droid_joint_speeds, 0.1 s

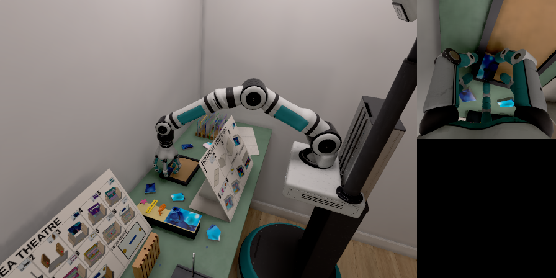R joints -14 55 67 0 58 -131, 715 170 35, -1 0 -100, -82 57 0, 60, tips 0 -38 147, 37 -12 147, 23 31 147, -22 31 147, -36 -12 147. Torso joints 637. Base. Camera 214 984 841, 28 -79 -55, -93 -37 4

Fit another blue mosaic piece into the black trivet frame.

[0.00, 0.00, 0.00, 0.00, 0.00, 0.00, 0.60, 0.000, 0.000, 0.000, 0.000, 0.000, 0.000, 0.000, 0.000, 0.000, 0.000, 0.000, 0.000, 0.000, 0.000, 0.000, 0.000, 0.000, 0.000, 0.00]
